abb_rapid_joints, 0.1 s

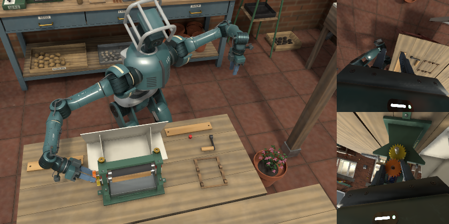R joints 119 111 -114 72 -43 82 67, 331 -598 159, 62 59 -53, -79 45 -42, 41. L joints 129 67 -99 107 -67 111 -76, 377 330 315, 0 0 -100, 87 -49 0, 38. Torso joints 346. Base. Camera 1053 -898 1372, -47 50 -73, 69 72 5
T_ROB_R: MoveAbsJ [119.5,110.7,-113.8,72.2,-43.1,81.9,66.6], vmax, fine, tool0;
T_ROB_R: g_MoveTo 41.5;
T_ROB_L: MoveAbsJ [128.6,66.5,-98.6,106.5,-66.9,111.3,-76.4], vmax, fine, tool0;
T_ROB_L: g_MoveTo 38.0;
Set_torso [346.2];
Set_base [0.0,0.0,0.0];

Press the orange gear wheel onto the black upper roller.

T_ROB_R: MoveAbsJ [119.5,110.8,-114.1,72.6,-43.0,81.5,66.7], vmax, fine, tool0;
T_ROB_R: g_MoveTo 31.5;
Set_base [0.0,-0.1,0.0];
